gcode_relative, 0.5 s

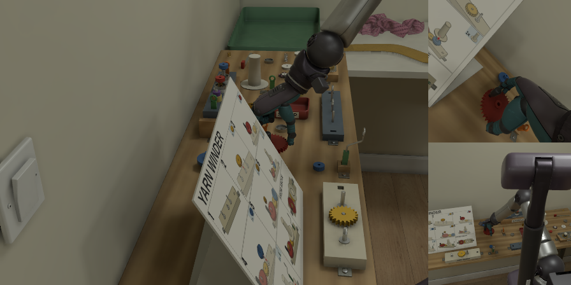R 661 219 68, 1 0 -100, 97 26 1, 78, tips 15 1 124, 24 94 125, 6 94 125, -10 41 59, -21 40 54. Base. Camera 511 1317 673, 22 -85 -48, -97 -23 -3

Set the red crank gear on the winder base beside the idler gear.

G91 G1 X-69.0 Y66.1 Z57.3 A-0.1 B0.3 C2.5 S63.8
